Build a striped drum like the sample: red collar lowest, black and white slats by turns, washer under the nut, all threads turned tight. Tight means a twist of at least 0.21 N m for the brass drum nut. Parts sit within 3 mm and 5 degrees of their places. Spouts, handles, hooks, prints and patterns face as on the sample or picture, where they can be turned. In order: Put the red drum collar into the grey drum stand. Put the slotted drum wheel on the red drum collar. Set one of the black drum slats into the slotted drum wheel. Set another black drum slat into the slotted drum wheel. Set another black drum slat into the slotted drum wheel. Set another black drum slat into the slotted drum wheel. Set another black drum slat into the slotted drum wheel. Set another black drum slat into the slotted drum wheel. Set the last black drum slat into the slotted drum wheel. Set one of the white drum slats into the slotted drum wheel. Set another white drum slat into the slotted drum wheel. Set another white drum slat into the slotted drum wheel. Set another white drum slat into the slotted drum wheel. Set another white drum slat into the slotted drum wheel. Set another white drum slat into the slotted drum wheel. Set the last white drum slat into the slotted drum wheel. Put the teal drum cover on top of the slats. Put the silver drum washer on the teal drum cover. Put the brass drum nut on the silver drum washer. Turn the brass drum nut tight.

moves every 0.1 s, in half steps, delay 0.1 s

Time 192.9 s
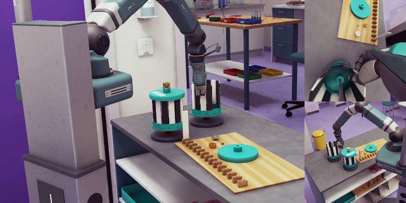C514 R547616730517580558478560423007t515537625i522557598m505561604e497500671

hold
hold
R500482500
R500464500
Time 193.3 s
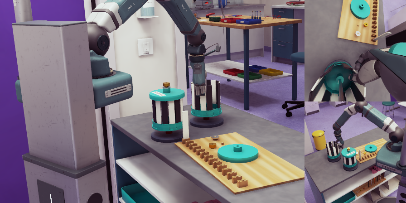C514 R547616730517580558478560423006t515538625i522557598m505561604e497500671

R496450500500498500500
R487448499500494500500
R466454495500482500500
R449464483500470500500
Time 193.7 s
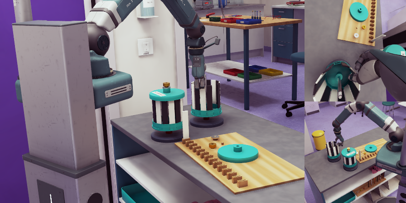C514 R546607730516580558479560423006t515538625i522557598m505561604e495494668

R446476445500462500500
R453488407500462500500
R461498378500464500500
R468508367500468500500
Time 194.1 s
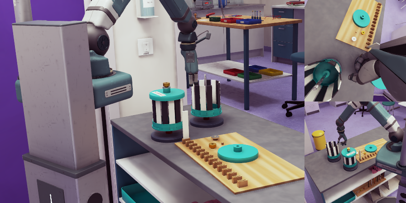C514 R535602719502580560498560420006t515538625i522557598m505561604e489483661

R470522366498470501500
R469536371498470501500
R472550384498472501500
R476556400498478501500
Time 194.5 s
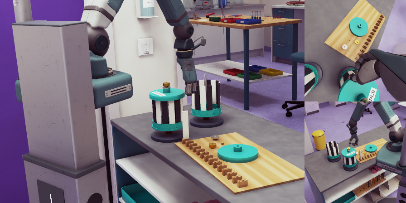C514 R528606692488580559516560422006t515538625i522557598m505561604e487474649

R483550430498484501500
R489536459
R496520482500496500500
R498508494
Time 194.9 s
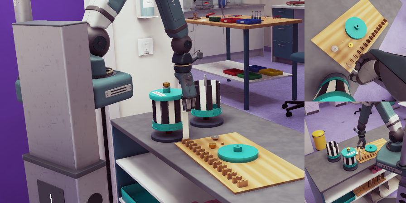C514 R524615676481580557526560424006t515538625i522557598m505561604e493476646

hold
hold
R500510500
R500522500
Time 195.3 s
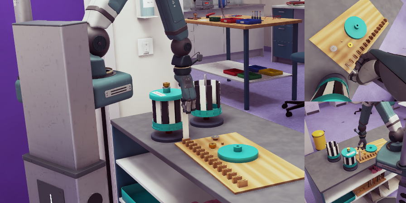C514 R524617676481580557526560425006t515538625i522557598m505561604e493476646

R500534500
R500540500
R500538500
R500530500
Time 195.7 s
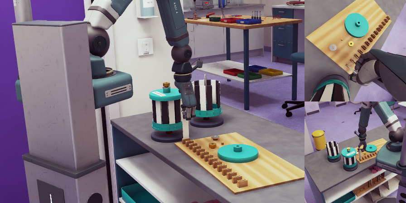C514 R524624676480580557526560425006t515538625i522557598m505561604e497481648

R500516500
hold
hold
Rt501509497i500498500m500498501
hold
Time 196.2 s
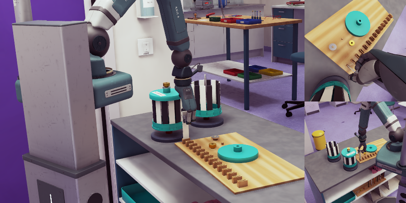C514 R524627676481580557526560425006t515538625i522557598m505560604e500484650

Rt502509497m500498500
Rt502509496i500498500m500497499
Rt502509496
hold
Rm500499500
Rt500505498
hold
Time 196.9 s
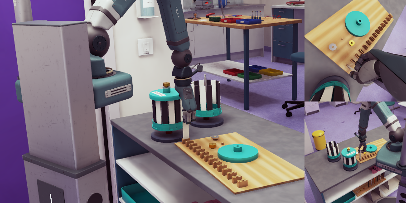C514 R524627676481580557526560425000t517546621i522555599m505559604e500484650

hold
R500490500
R501480502
R503468503
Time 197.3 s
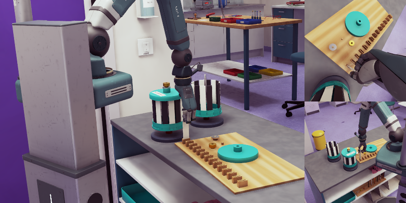C514 R524625676481580557526560425000t517546622i522555599m505559604e499483650

R508462510
R526464531500496500500
R549470557500490500500t501505498
R568476579498486501500
